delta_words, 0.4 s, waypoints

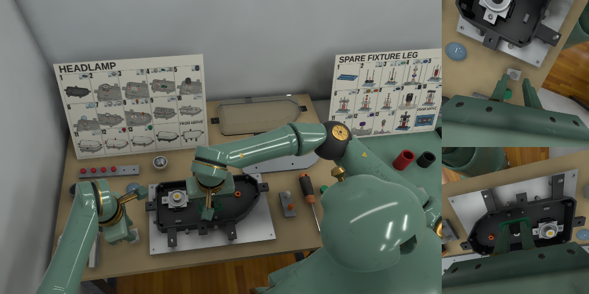R 2 801 374, 0 100 0, -98 0 -17, 21. L -207 837 312, 16 99 5, 32 0 -95, 32. Base. Camera 902, 3 82 57, 100 -4 0

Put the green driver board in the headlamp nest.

R left 2 down 20 near 9 cw 2 close 20 L down 6 B500500500
